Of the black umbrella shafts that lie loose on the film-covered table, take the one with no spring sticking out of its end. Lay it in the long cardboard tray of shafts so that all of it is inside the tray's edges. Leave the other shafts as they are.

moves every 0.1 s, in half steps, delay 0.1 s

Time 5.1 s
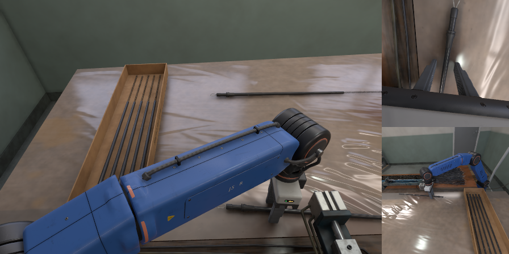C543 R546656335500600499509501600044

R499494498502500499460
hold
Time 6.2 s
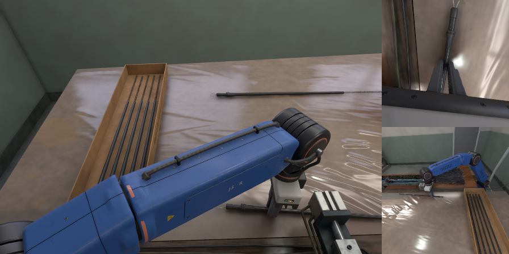C543 R545655336500600500509500600013

R460442530502490499500
R449432535503480500500
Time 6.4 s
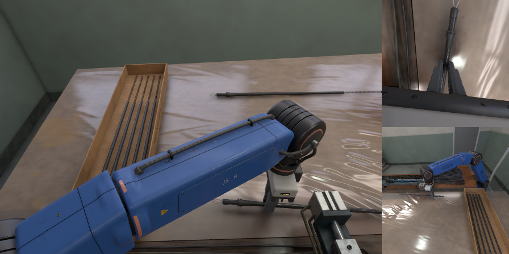C543 R543651338500600499508501600013

R437428539503470500500
R427432539503464500500
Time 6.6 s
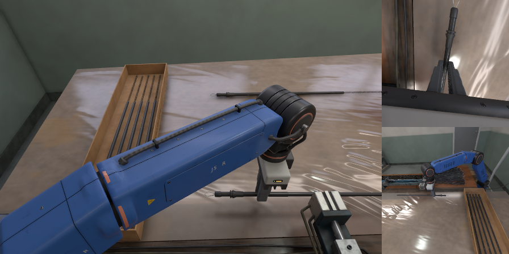C543 R537644342500600500499500600013

R420440537503462500500
R414446535503462500500
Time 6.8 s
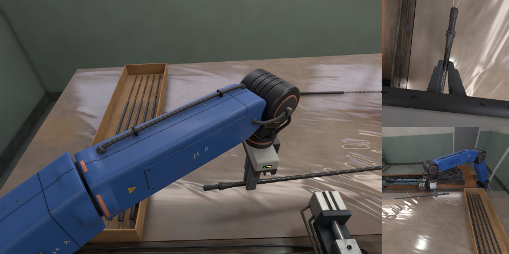C543 R529638347500600501485499599013

R408458531503462500500
R403466527504462502500
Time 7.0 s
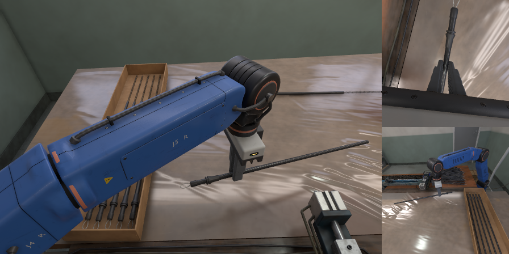C543 R520633351499600502471498596013

R398476524504462502500
R396484521504462502500
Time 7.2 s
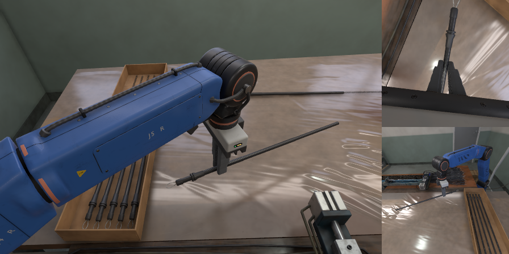C543 R509630353498600503457497590013

R394490519504462502500
R396494515502462503500
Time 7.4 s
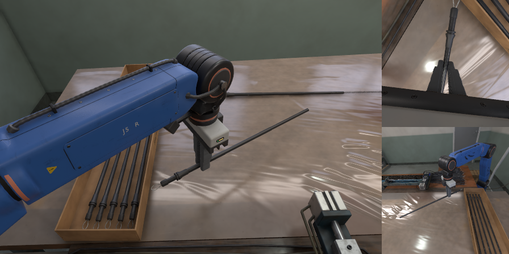C543 R498630356498600504445495583013

R396496515502464503500
R394496514502464503500
